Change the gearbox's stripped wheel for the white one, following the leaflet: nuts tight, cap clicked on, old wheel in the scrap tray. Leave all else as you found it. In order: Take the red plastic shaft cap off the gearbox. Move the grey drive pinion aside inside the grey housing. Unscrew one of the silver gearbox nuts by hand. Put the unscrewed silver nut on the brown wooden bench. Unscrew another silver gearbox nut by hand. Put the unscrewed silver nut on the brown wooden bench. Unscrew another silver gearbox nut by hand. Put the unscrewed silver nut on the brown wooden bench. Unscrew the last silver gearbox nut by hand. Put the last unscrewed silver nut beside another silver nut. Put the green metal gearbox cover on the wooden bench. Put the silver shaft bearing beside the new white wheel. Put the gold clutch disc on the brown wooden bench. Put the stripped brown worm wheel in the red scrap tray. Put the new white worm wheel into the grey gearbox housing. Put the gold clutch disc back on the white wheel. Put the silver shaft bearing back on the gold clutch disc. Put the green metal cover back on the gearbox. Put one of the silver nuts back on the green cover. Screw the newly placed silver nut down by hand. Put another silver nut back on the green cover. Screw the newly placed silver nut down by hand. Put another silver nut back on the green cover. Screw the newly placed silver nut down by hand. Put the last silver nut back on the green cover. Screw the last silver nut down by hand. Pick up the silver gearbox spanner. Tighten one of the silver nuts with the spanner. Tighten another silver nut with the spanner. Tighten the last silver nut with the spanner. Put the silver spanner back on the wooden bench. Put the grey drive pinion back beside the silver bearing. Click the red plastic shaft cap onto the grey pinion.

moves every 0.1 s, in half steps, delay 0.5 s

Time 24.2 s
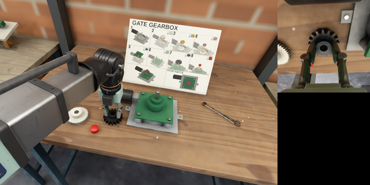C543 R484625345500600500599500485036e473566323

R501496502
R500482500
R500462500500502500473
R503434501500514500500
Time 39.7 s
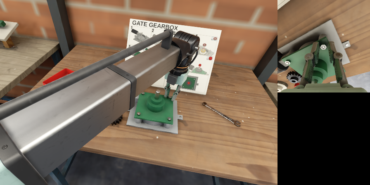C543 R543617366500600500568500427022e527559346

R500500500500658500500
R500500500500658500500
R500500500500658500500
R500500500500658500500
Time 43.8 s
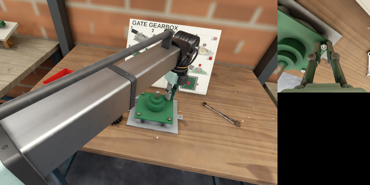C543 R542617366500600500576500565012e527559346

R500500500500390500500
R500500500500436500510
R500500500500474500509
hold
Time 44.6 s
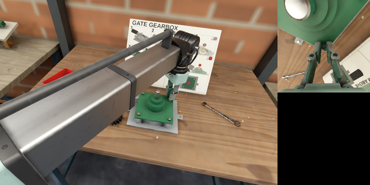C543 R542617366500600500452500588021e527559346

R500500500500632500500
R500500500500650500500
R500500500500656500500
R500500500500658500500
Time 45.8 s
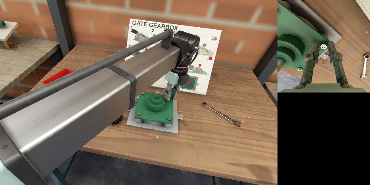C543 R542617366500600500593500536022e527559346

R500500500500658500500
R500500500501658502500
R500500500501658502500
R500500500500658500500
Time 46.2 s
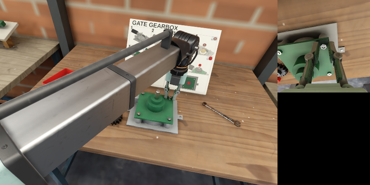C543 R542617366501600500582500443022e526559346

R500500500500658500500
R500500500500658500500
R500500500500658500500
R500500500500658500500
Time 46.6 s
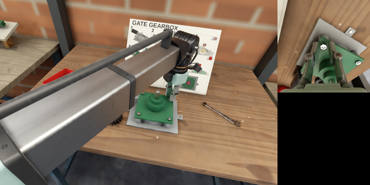C543 R542617366500600500509500400022e527559346

R500500500500658500500
R500500500500650500479
R500500500500610500500
hold
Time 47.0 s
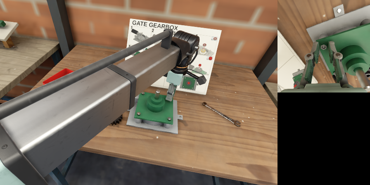C543 R542617366500600500438500422022e527559346

R500500500500526500500
hold
hold
R500500500500492500500
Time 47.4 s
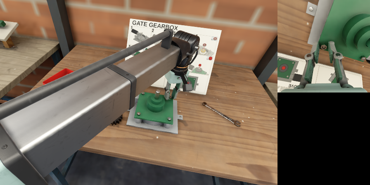C543 R542617366500600500400500491017e527559346

R500500500500452500500
R500500500500404500500
R500500500500368500500
R500500500500350500500
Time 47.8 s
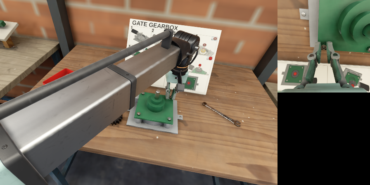C543 R542617366500600500400500503012e527559346

R500500500500344500500
R500500500500342500500
R500500500500342500500
R500500500500342500500
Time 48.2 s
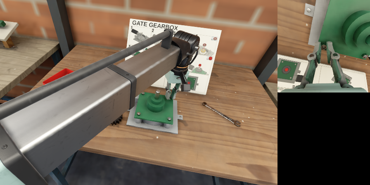C543 R542617366500600500411500454012e527559346

R500500500500342500500
R500500500500342500500
R500500500500342500500
R500500500500342500500
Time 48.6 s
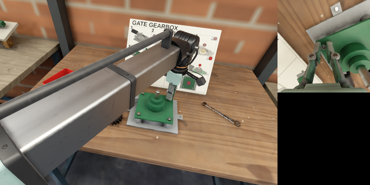C543 R542616366500600500467500406012e527559346

R500500500500342500500
R500498500500342500500
R500498500500342500500
R502498499499342498500
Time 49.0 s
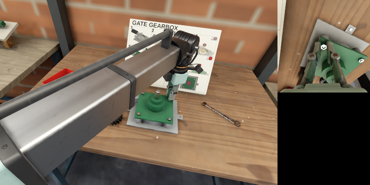C543 R542616366500600500551500414012e527559346

R502498499499342498500
R502498499499342498500
R502498499500342500500
R502498499500342500500
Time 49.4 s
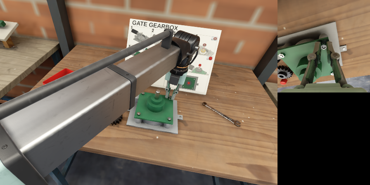C543 R542616366500600500600500495012e527559346

R502498499500342500500
R502498499500342500500
R502498499500342500500
R502498499500350500500
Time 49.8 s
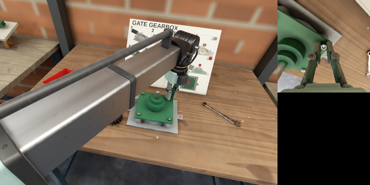C543 R542616366500600500568500573012e527559346

R502498499500390500500
hold
R502500499502474499500
hold
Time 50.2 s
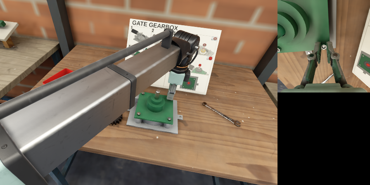C543 R542616366500600500488500599012e527559346

hold
hold
hold
R502500499500502500510
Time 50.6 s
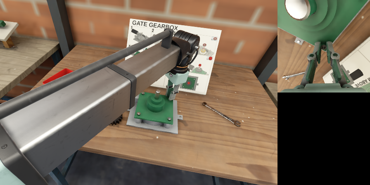C543 R542616366500600500453500588012e527559346

R502500499500502500509
hold
hold
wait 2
R498500501500526500500
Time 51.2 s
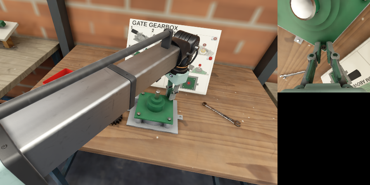C543 R542616366500600500452500588015e527559346

R498500501500572500500
R501500502500616500500
R500500500500642500500
R500500500500652500500
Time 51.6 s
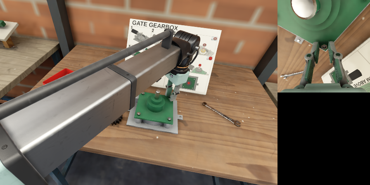C543 R543616366500600500453500588022e527559346

R500500500500656500500
R500500500500658500500
R500500500500658500500
R500500500500658500500
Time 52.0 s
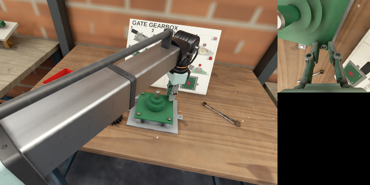C543 R543616366500600500500500600022e527559346

R500500500500658500500
R500500500500658500500
R500500500500658500500
R500500500500658500500
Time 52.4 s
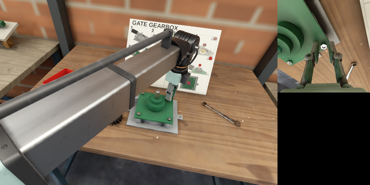C543 R542616366500600500576500565022e527559346

R500500500500658500500
R500500500501658502500
R500500500501658502500
R500500500500658500500
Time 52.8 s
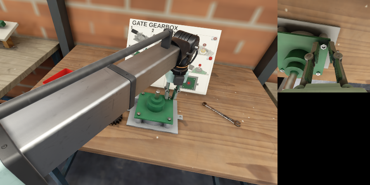C543 R542616366500600500596500473022e527559346

R500500500500658500500
R500500500500658500500
R500498500500658500500
R500498500500658500500
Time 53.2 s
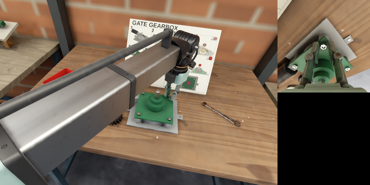C543 R542616366500600500541500409022e527559346

R500500500500658500500
R500500500500658500500
R500500500500660500500
R500500500500634500479
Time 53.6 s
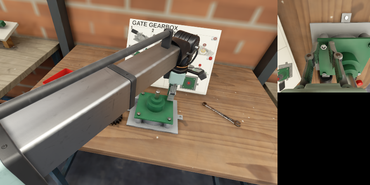C543 R542616366500600500456500410022e527559346

R500500500500586500500
hold
hold
R500500500500504500500
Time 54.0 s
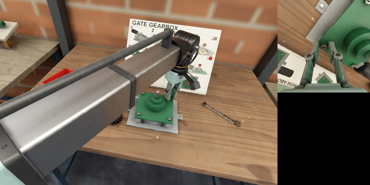C543 R542616366500600500403500476022e527559346

hold
R500500500500476500500
R500500500500430500500
R500500500500390500500
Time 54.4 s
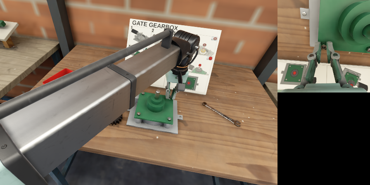C543 R542616366500600500400500502013e527559346

R500500500500364500500
R500500500500354500500
R500500500500350500500
R500500500500350500500
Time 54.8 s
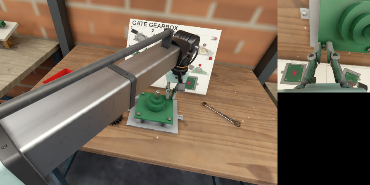C543 R542616366500600500400500490012e527559346

R500500500500350500500
R500500500500348500500
R500500500500348500500
R500500500500348500500
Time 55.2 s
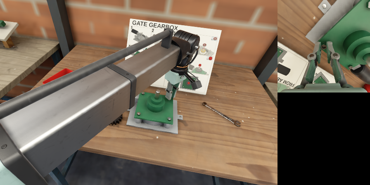C543 R542616366500600500443500417012e527559346

R500500500500350500500
R500500500500350500500
R500500500500350500500
R500500500500348500500
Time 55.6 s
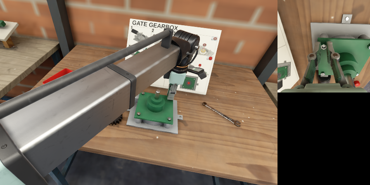C543 R542616366500600500523500403012e527559346

R500500500500348500500
R502500499500348500500
R502500499500350500500
R502500499499350498500
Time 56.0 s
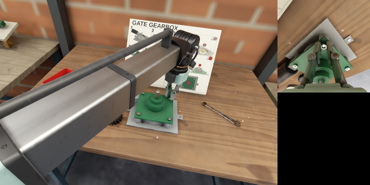C543 R542616366500600500582500443012e527559346

R502500499499350498500
R500500500499348498500
R502500499500348500500
R502500499500374500500
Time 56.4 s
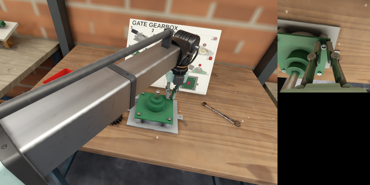C543 R542616366500600500597500522012e527559346

R500500500500418500500
hold
hold
hold
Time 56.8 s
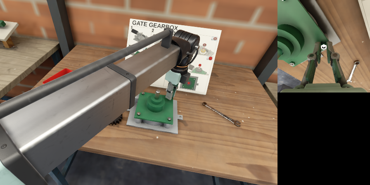C543 R542616366500600500540500592012e527559347

hold
R500486500
R501472497500506500500
R502460482500542500500
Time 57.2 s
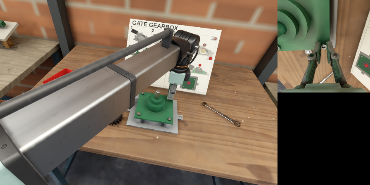C543 R542616366500600500515500599012e527559346

R504456461500582500500
R508458424500618500500
R512466392500636500500
R512480367500646500500
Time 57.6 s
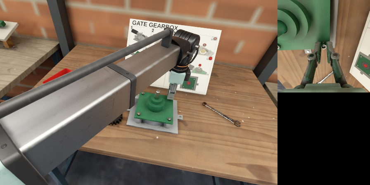C543 R542613366500600500517500599012e527557346

R514496356500652500500
R513518354500656500500
R514536356500656500500
R515554363498656501500
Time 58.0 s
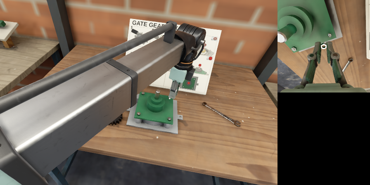C543 R544607353500600500571500570012e527551337

R513568374498652501500
R510578398498646501500
R507580422499634498500
R505570455499596498500
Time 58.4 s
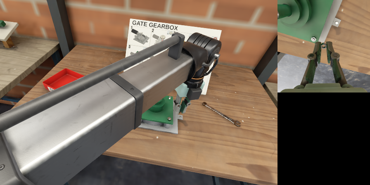C543 R546610330500600501600500492012e527552315

R502556479499554498500
R500540493500522500500
R501528497
hold
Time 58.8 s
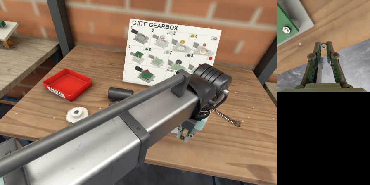C543 R547622314500600500565500424012e528562299

hold
hold
R500504500500500500511
hold
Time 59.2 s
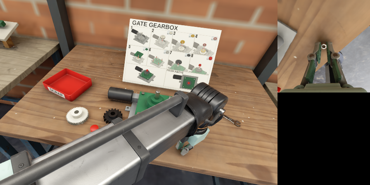C543 R547629312500600500552500415013e528569297

hold
hold
R500496500
R500482500
R498466501500506500500
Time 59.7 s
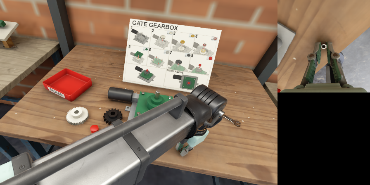C543 R548629312500600500552500414023e528570297

R490450507500534500500
R478442518500570500500
R453440535500602500500
R430442551500624500500
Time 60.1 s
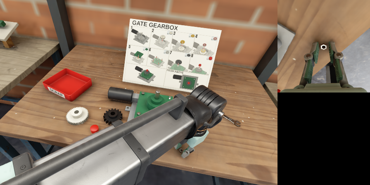C543 R548629312500600500552500414024e528569297

R415450564500634500500
R409460568501640502500
R405470571501642502500
R402478573501642502500
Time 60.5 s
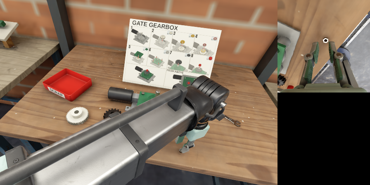C543 R543619316500600500516500401024e525562299

R400484574500642500500
R400490574500642500500
R412498566500636500500
R430504553501628502500
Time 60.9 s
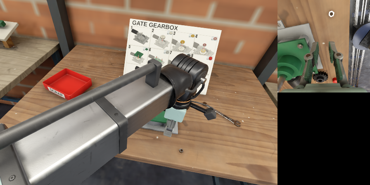C543 R529612327500600500443500418024e513556307

R453508535501598502500
R476506519501560502500
hold
R497502502
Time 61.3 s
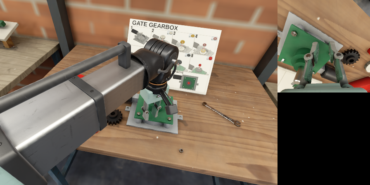C543 R514611338501600499402500480024e500554318

hold
hold
R500518500
R500532500
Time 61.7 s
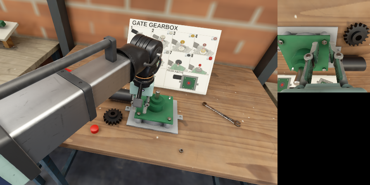C543 R510612341500600500401500514024e495555321

R500534500
R500524500
R500512500
R500508500500500500477
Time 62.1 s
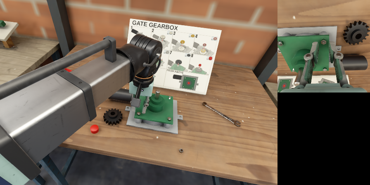C543 R509612342500600500401500515024e495555321

hold
hold
hold
hold
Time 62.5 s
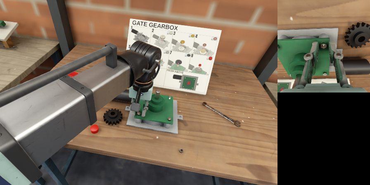C543 R509617342500600500401500515024e495559321

hold
R500500500500492500500
R500500500500452500500
R500500500500402500500
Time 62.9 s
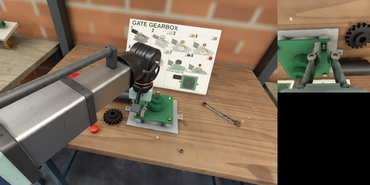C543 R509617342500600500401500515013e495560321

R500500500500364500500
R500500500500348500500
R500500500500342500500
R500500500500340500500
R500500500500338500500
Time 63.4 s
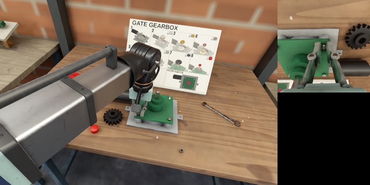C543 R509617342500600500400500502012e495560321

R500500500500338500500
R500500500500338500500
R500500500500338500500
R500500500500338500500
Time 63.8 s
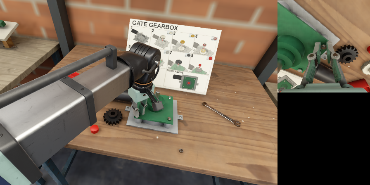C543 R509617342500600500439500421012e495560321

R500500500500338500500
R500500500500338500500
R500500500500338500500
R500500500500338500500
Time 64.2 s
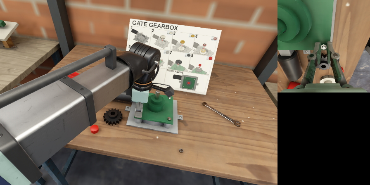C543 R509617341500600500513500401012e495560321

R500500500500338500500
R500500500500338500500
R500500500500338500500
R500500500500338500500
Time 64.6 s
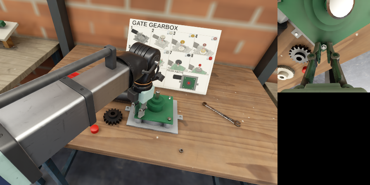C543 R509617341500600500591500458012e495559321

R500500500500338500500
R500500500500338500500
R500500500500338500500
R500500500500338500500
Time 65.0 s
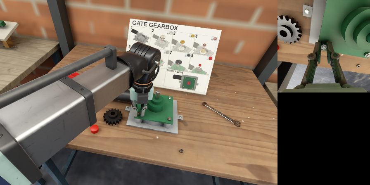C543 R509617341500600500594500534012e495559321

R500500500500346500500
R500500500500388500500
R500500500500436500500
hold
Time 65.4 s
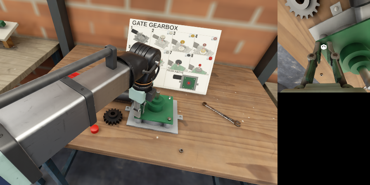C543 R509617341500600500522500598012e495559321

hold
hold
hold
R500500500500500500510
